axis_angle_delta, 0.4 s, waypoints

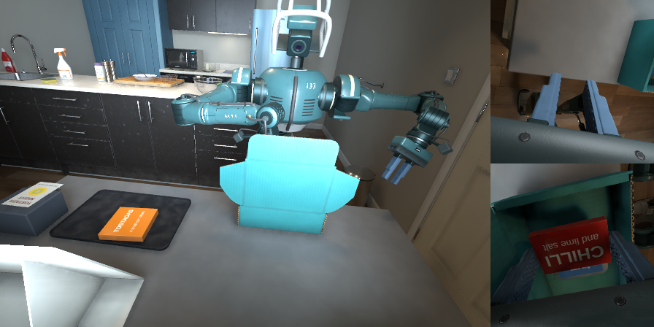R 452 -94 113, -1 -3 -100, -100 -3 1, 79. L 387 310 135, 27 -42 -87, 0 -90 44, 26. Base. Camera 1047 -107 477, -89 -6 -46, -10 99 5

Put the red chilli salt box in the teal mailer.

right position: 0.0 0.4 -0.2; rotation: 0.42 -0.33 -0.84 0.8; gripper: 7.1
left position: 0.0 0.0 0.0
base: 0.0 0.0 0.0
